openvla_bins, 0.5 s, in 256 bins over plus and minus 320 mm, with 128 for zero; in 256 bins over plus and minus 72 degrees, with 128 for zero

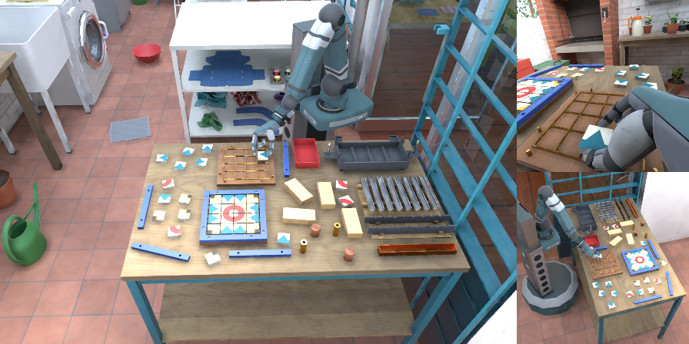R 17 -75 1542, -1 100 -4, -100 -1 0, 22, tips 15 21 124, 16 72 125, 6 44 65. Base. Camera 1067, 0 -72 -70

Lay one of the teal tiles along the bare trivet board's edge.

128 131 131 128 128 128 18 128 128 128 128 128 128 128 128 128 128 128 128
